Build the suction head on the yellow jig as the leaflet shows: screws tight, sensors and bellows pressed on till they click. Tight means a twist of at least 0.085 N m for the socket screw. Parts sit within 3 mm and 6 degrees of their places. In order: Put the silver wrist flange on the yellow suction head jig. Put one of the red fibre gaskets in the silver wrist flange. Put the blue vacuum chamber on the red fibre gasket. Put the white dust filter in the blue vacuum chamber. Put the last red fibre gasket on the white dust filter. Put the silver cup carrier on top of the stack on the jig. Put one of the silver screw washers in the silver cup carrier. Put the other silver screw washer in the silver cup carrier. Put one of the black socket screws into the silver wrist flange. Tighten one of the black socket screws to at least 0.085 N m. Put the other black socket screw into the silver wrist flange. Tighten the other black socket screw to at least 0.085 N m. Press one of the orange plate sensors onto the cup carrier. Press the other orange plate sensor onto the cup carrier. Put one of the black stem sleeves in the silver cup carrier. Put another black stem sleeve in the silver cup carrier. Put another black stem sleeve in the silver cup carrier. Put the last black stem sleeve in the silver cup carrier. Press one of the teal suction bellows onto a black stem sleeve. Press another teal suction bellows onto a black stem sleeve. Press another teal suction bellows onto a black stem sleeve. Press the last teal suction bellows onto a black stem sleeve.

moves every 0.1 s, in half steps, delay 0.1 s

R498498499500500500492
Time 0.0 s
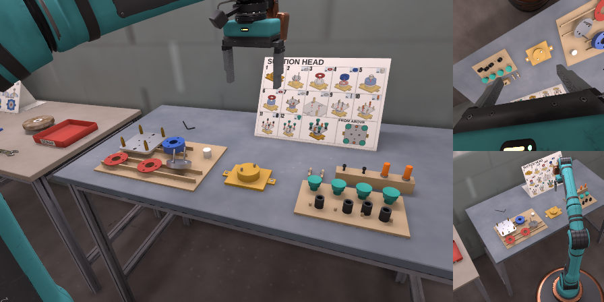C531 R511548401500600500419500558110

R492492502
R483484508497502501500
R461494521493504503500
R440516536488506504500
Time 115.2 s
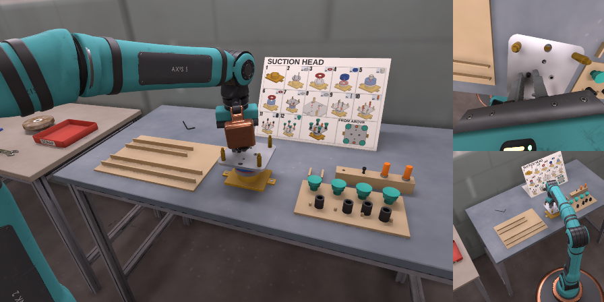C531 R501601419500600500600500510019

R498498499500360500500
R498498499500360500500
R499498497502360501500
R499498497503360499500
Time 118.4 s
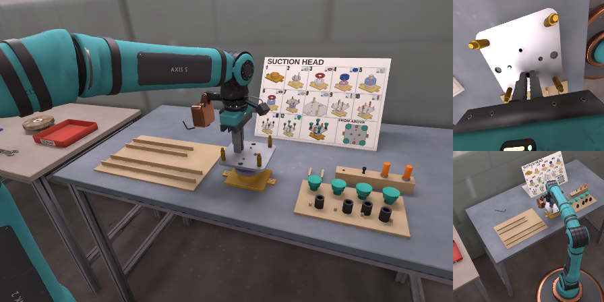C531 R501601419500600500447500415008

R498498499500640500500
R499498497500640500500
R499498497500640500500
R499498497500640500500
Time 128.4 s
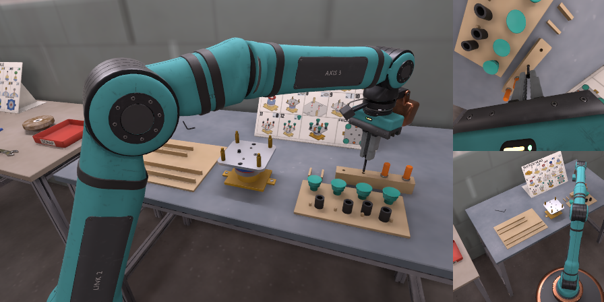C531 R585602403500600500453500588008

R425440510500410500500
R404448514502386501500
R392456516500372500500
R387464515500366500500
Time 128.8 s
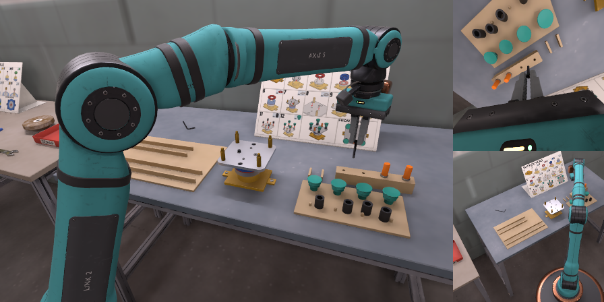C531 R575592405500600500419500558008

R387468515500362500500
R387472515501362503500
R386474517501362503500
R386478517499364502500
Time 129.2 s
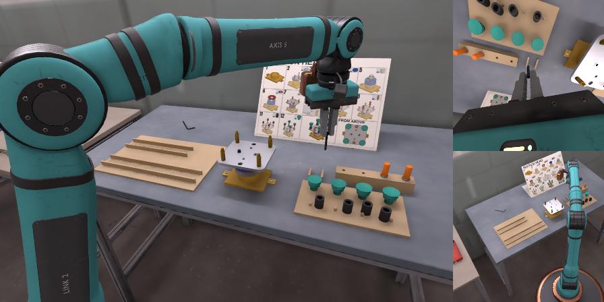C531 R556586408501600500402501481008

R386478517499362502500
R387480515499362502500
R386482517499362502500
R387486515501364503500
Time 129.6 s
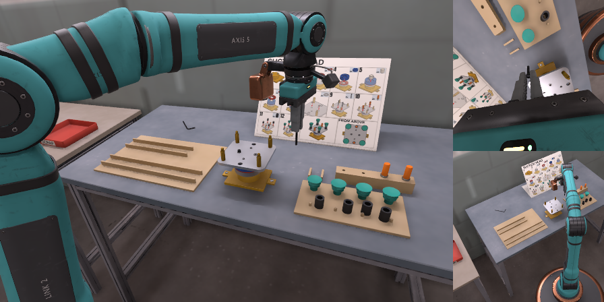C531 R537583410501600500447500415008

R390490514499368502500
R404496514499384502500
R424508512500408500500
R449518506502440501500
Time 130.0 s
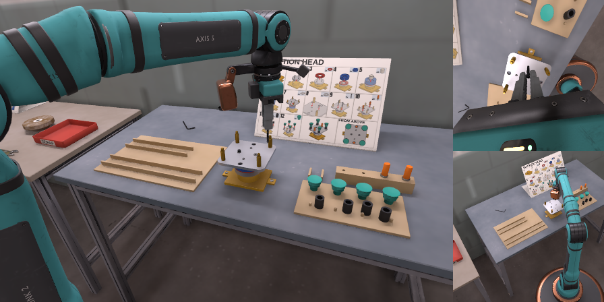C531 R519581413500600500522500402008

R473528502502468501500
R488526500
R497520501
R498512499
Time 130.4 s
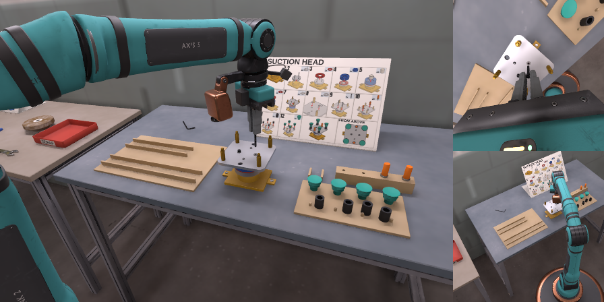C531 R512585414500600500547500412008

hold
hold
hold
hold
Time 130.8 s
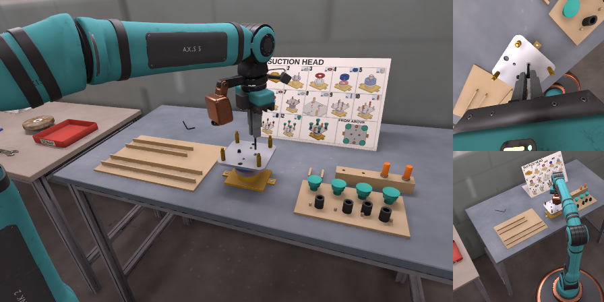C531 R512587414500600500547500412008

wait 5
R501498498
hold
hold
R498498499
hold
hold
R497506498
R497514498
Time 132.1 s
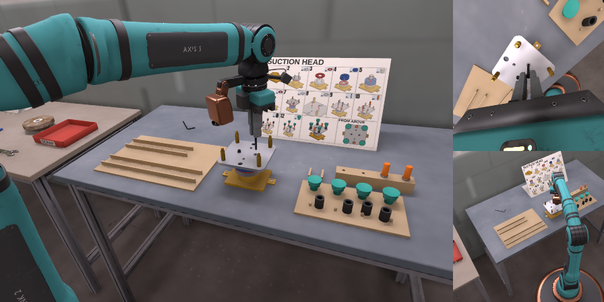C531 R513587414500600500547500412008

R497516498
R498510499
R498504499
hold
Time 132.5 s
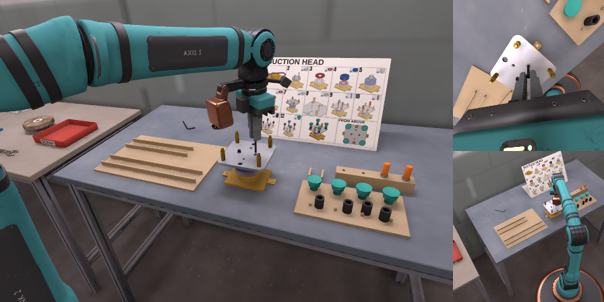C531 R512590414500600500547500412008

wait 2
R498498496
R498500496
R498504496
R498506499
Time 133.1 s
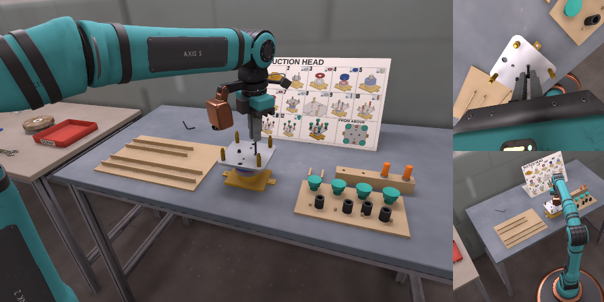C531 R512590414500600500547500412008

R498508499
R498510499
R498520499
R498530499
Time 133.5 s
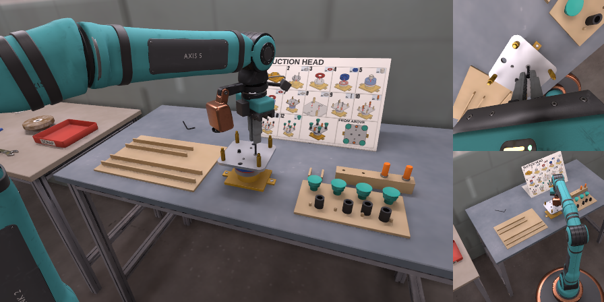C531 R512592414500600500547500412008

R498538499
R498540499
R498534499
R498526499
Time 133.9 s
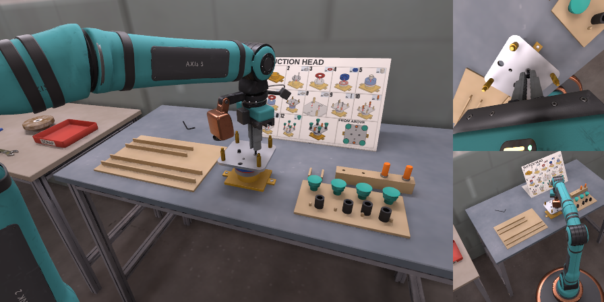C531 R512597414500600500547500412008

hold
hold
hold
R498500499500546500500
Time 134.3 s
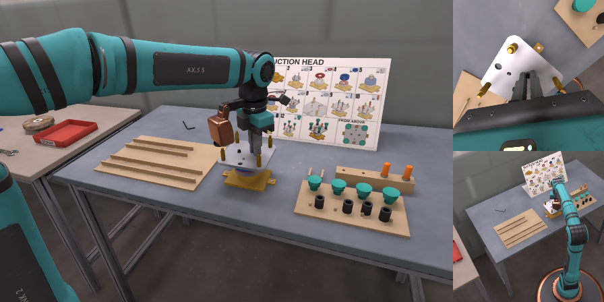C531 R512601414500600500547500412008

R498500499500592500500
R498500499500630500500
R498500499500638500500
R499500497500640500500
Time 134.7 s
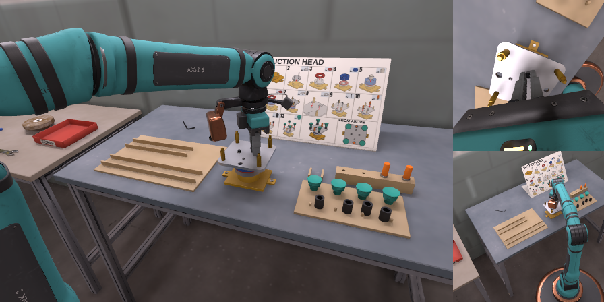C531 R512601414500600500508500400008

R499500497500640500500
R499500497500642500500
R498500496500642500500
R498500496500642500500
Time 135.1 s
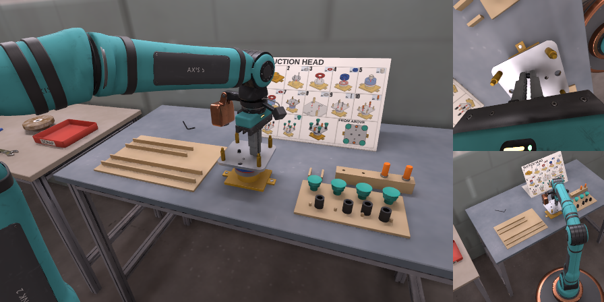C531 R512601414500600500440500420008

R498500496500640500500
R498500496500640500500
R498500496500640500500
R498500496500642500500
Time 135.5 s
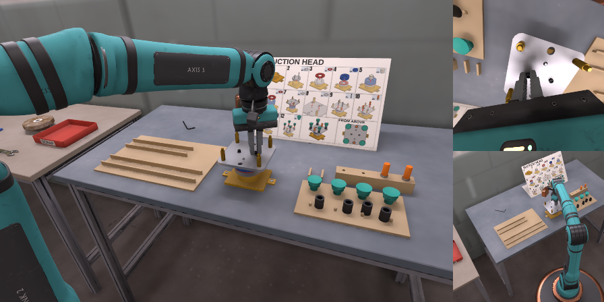C531 R512601414500600500400500501008

R498500496500642500500
R498500496500642500500
R498500496499640502500
R498500496499640502500
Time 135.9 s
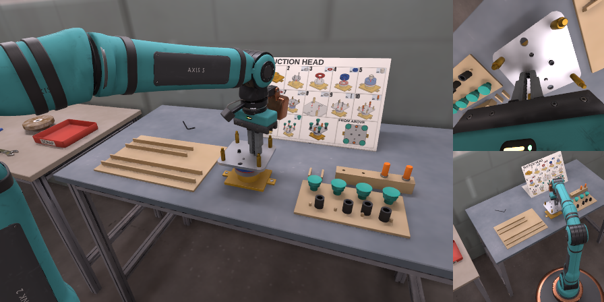C531 R513601414500600501433500575008

R497500498499640502500
R497500498497642501500
R497500498497642501500
R497500498497642501500
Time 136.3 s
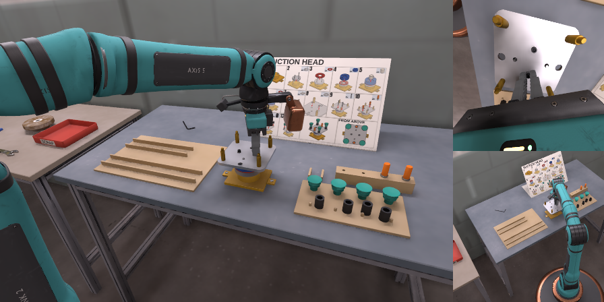C531 R513602414500600501510499599008

R497500498500640500500
R497498498500640500500
R497498498499640502500
R497498498499640502500
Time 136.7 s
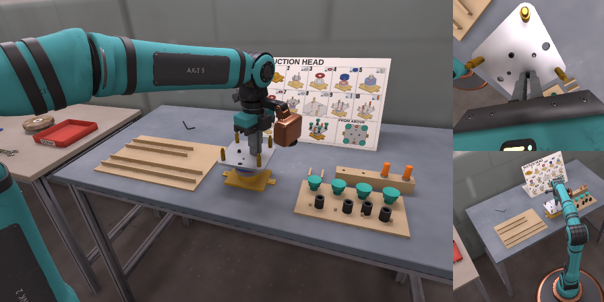C531 R512602414501600501580499560008

R497498498499640502500
R497498498499640502500
R497498498499632502500
R498498499500594500500
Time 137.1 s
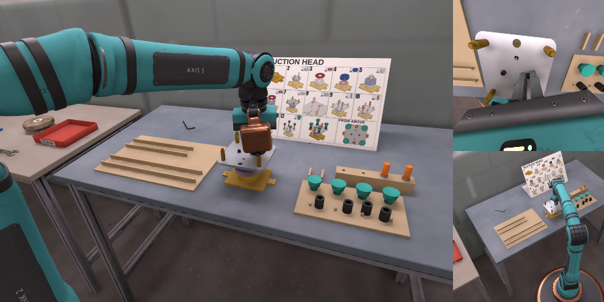C531 R512602414501600500598500481008

hold
R498498499502516501500
hold
hold
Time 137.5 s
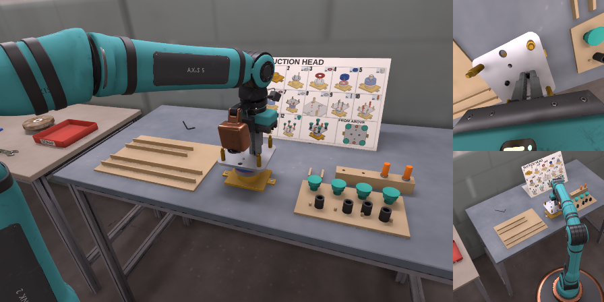C531 R512602414500600500582500443008

R498498499500454500511
R498498499500406500500
R498498499500370500500
R498498499500362500500
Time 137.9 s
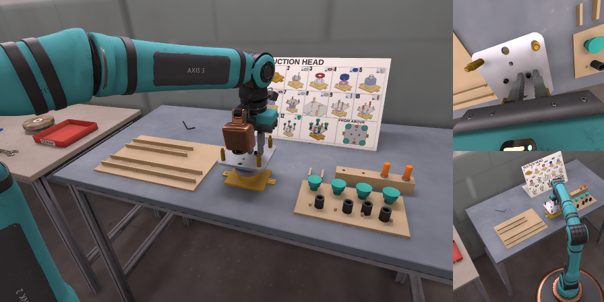C531 R512602414500600500588500453019

R498498499500360500500
R498498499500360500500
R498498499501360498500
R498498499501360498500
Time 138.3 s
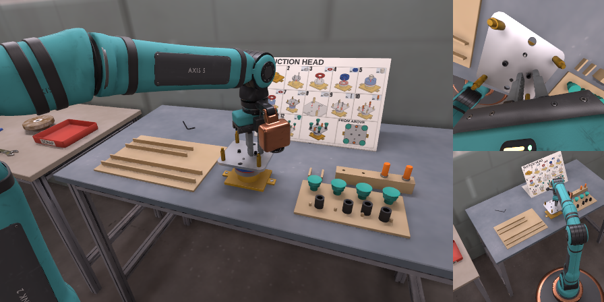C531 R512602414499600500595501532019

R497498498501360498500
R498498499500360500500
R498498499500360500500
R498496499500360500500
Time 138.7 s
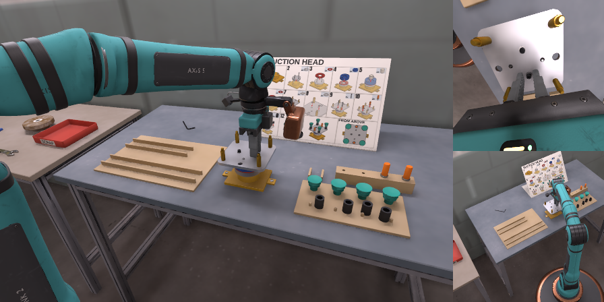C531 R512602414500600500530500595019

R498496499501360498500
R498496499503360499500
R498498499502360501500
R499498497500360500500
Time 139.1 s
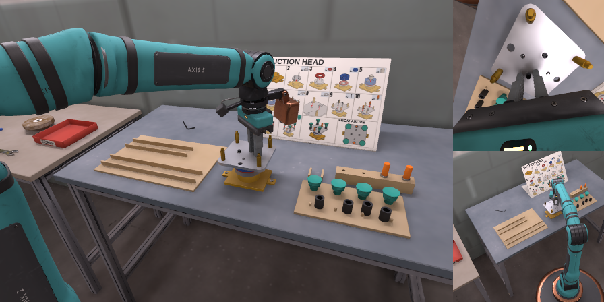C531 R512602414500600500450500586019

R498498499500360500500
R498498499500362500500
R498498499500362500500
R498498499500360500500
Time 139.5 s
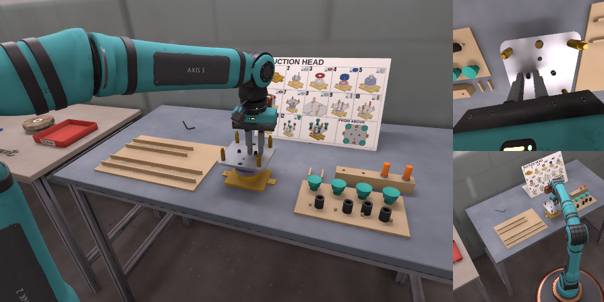C531 R512602414500600500402500521019

R498498499502360501500
R498498499500360500500
R499498497500360500500
R498498499500360500500
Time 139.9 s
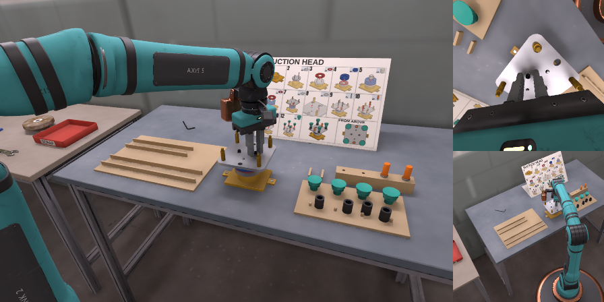C531 R512602414500600500419500442019

R498496499499360502500
R498496499499360502500
R498498499500360500500
R498498499500368500500
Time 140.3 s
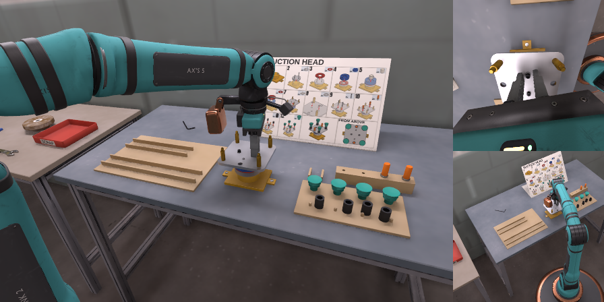C531 R512602414500600500488500401019

R498498499500408500500
R498498499498452499500
hold
R498498499
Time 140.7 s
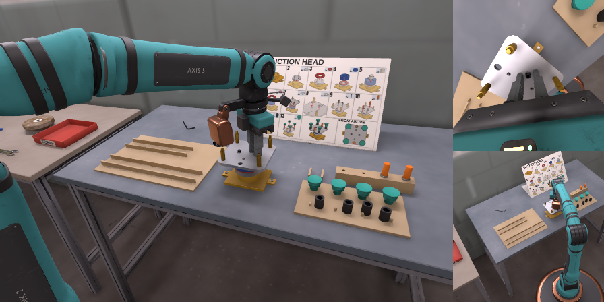C531 R512602414500600500547500412019

R498496499500500500500
hold
hold
R498498499500546500480
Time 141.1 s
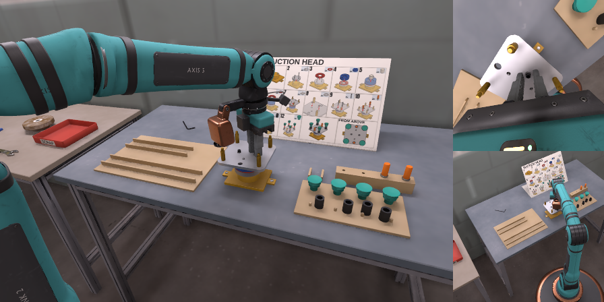C531 R512602414500600500549500413019

R498498499500594500500
R498498499500630500500
R499498497500638500500
R499498497500640500500
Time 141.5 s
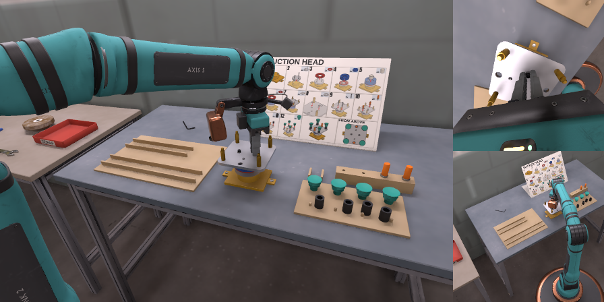C531 R512602414500600500509500400009

R499498497500640500500
R499498497500640500500
R499498497500640500500
R499498497500640500500
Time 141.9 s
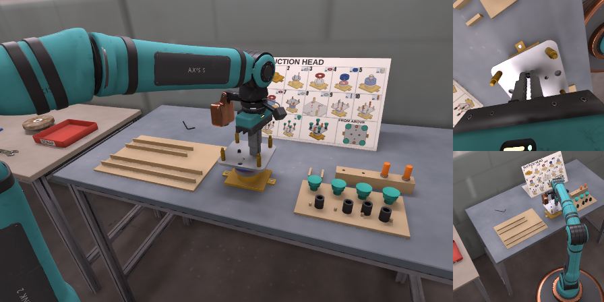C531 R512602414499600500432500426009

R498498496498640499500
R498498496498640499500
R498498496498640499500
R498498496500642500500
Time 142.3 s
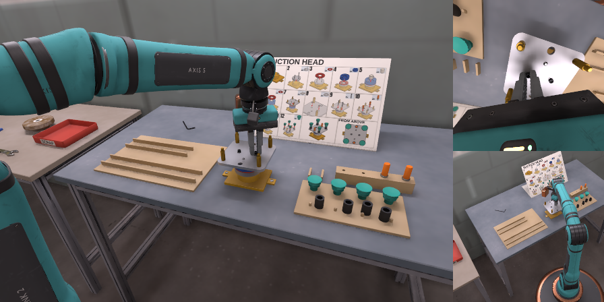C531 R512602414500600500400500500009

R498498496500640500500
R496498495498640499500
R496498495498640499500
R496498495497640501500
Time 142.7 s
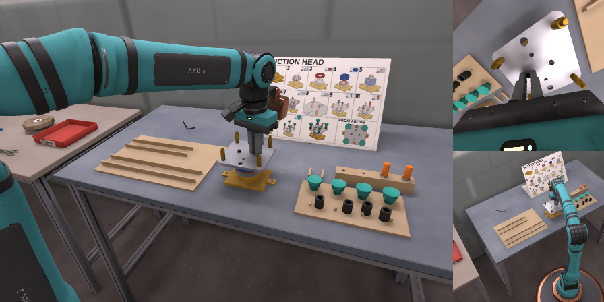C531 R513602414500600501433499574009

R495498497499640502500
R497498498499640502500
R497498498499640502500
R497498498499640502500
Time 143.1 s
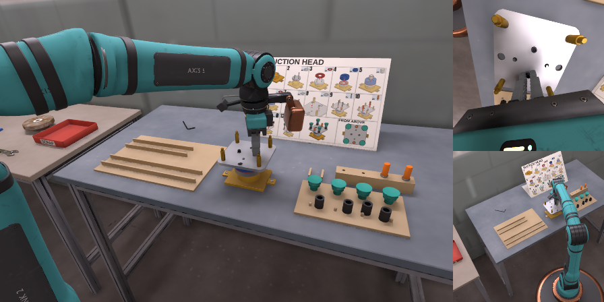C531 R513602414500600501510499600009

R497498498499640502500
R497498498499640502500
R497498498499640502500
R497498498499640502500
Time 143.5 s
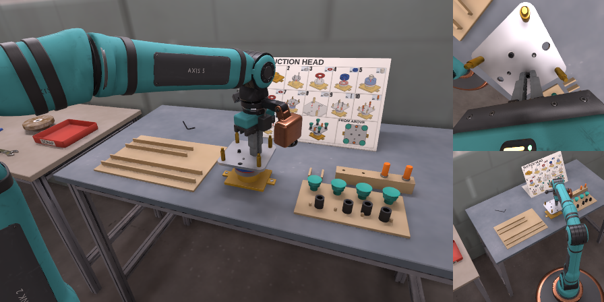C531 R513602414500600501580500560009

R497498498499640502500
R497496498499640502500
R498496499499632502500
R498496499499594502500
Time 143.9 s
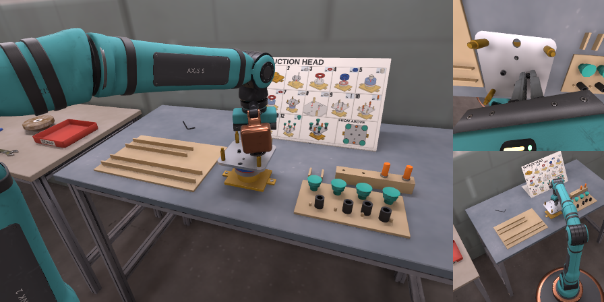C531 R512602414500600500598500481009

R498496499500550500500
hold
hold
hold
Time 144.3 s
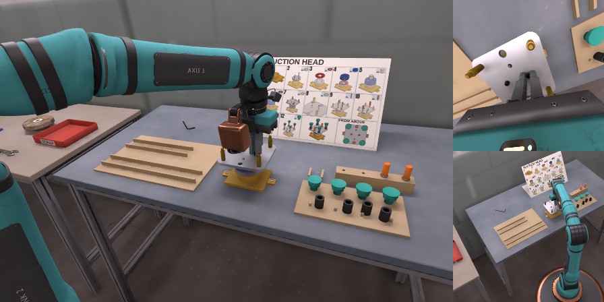C531 R512602414500600500582500443009

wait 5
R498496499500454500510
R498496499500406500500
R498496499500370500500
R498498499500362500500
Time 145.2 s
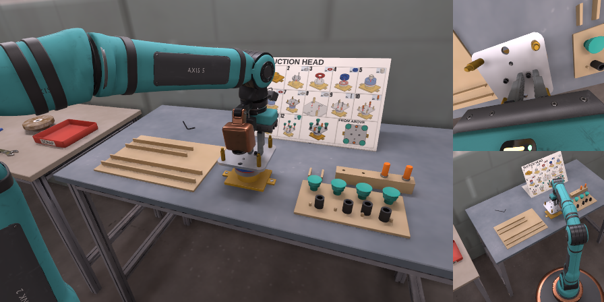C531 R512602414500600500588500453019

R498498499500360500500
R498498499500360500500
R498498499501360498500
R498498499501360498500
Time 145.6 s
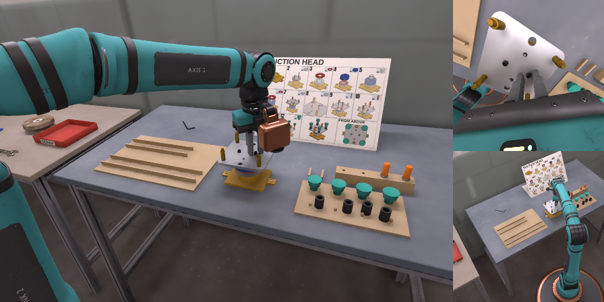C531 R512602414499600500591501542019

R498496499501360498500
R498496499500360500500
R498498499500360500500
R498498499500360500500
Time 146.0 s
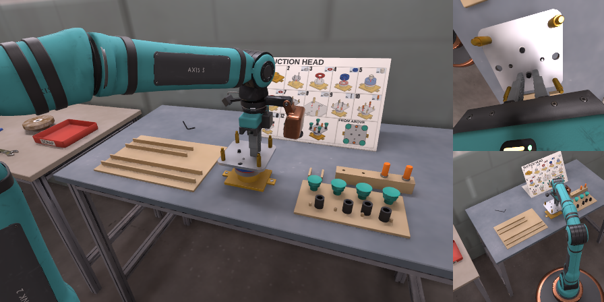C531 R512601414500600500530500595019

R498498499500360500500
R498498499500360500500
R499498497502360501500
R499498497502362501500
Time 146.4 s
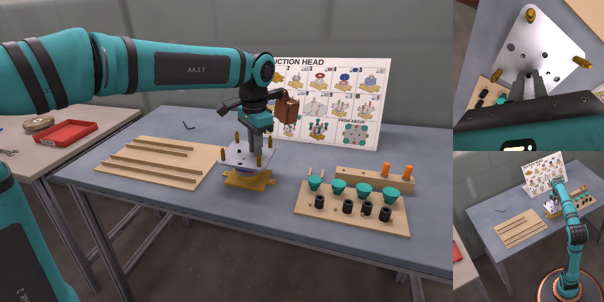C531 R512601414500600499450501586019

R499496497502362501500
R498498499500360500500
R498498499500360500500
R498498499500360500500
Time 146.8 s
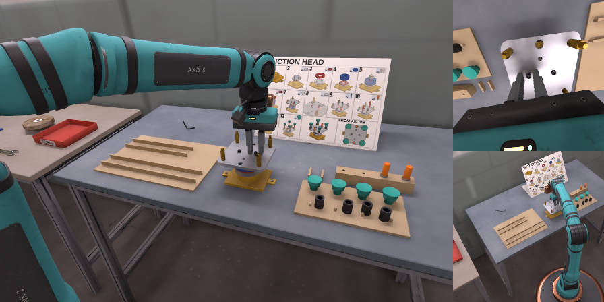C531 R512601414500600500402500521019

R498498499502360501500
R498498499502360501500
R498498499500360500500
R498496499500360500500
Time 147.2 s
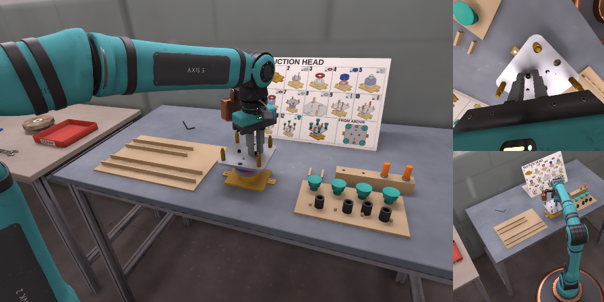C531 R512602414500600500413500451019

R498496499500360500500
R498498499500360500500
R498498499500362500500
R498498499500368500500
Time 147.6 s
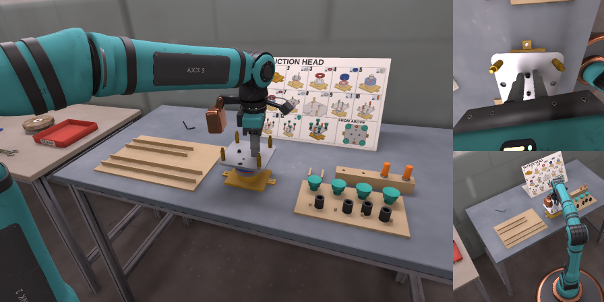C531 R512601414500600500478500402019

R498498499498406499500
hold
R498498499
R498496499500498500500
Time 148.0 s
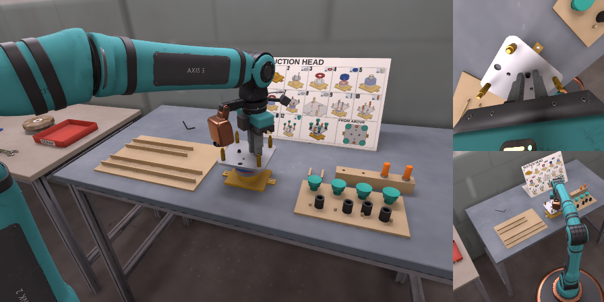C531 R512602414500600500548500412019

hold
hold
R498498499500548500481
R498498499500594500500
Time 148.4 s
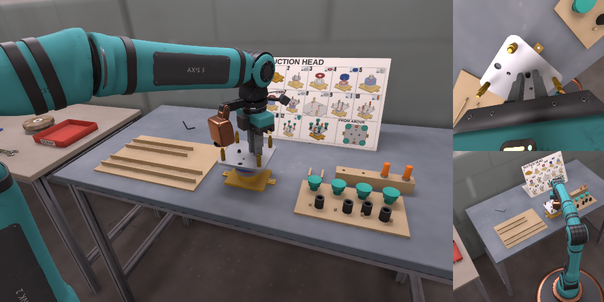C531 R512601414500600500549500413019

R498498499500630500500
R499498497500638500500
R499498497500640500500
R499498497500640500500
